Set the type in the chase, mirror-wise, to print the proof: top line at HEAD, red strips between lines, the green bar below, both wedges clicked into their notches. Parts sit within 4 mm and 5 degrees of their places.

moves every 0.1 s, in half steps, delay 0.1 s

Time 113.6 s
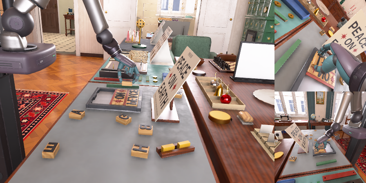C522 R492597513501600493600499499047t515516624i523577625m507577625r490542556l478541552e438464498

R383510437513506501500
R413522452511504502500
R446526471
R474520486
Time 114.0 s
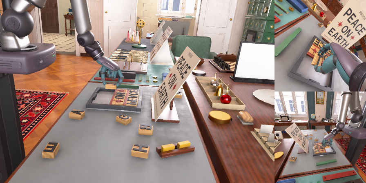C522 R475599503500600499600499496047t515516624i523577625m507577625r490542556l478541552e437461486

hold
hold
hold
hold
R500504498498502500500
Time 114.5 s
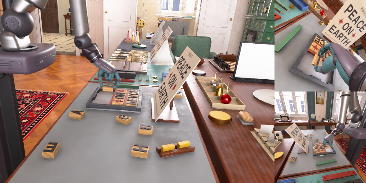C522 R473601502500600500600500496047t515516624i523577625m507577625r490542556l478541552e440463484

R500510498e515512503
R500520500e527522502
R498530500499500496500e539534499
R493532497498500484500e555552506
